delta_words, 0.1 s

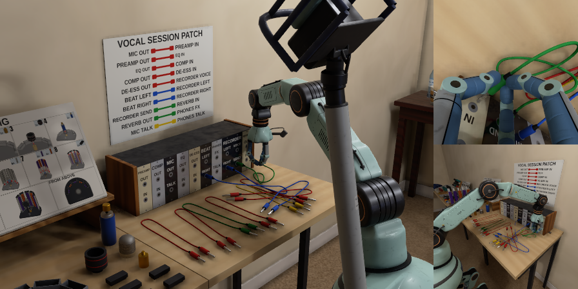R 162 727 1840, 0 100 -1, -51 0 -86, 6, tips 0 -16 146, 6 6 143, -6 5 144. Base. Camera 782, 0 33 94, 100 0 0

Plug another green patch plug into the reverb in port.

R left 1 away 1 open 3t501527483i492481489m503482493 B500500500
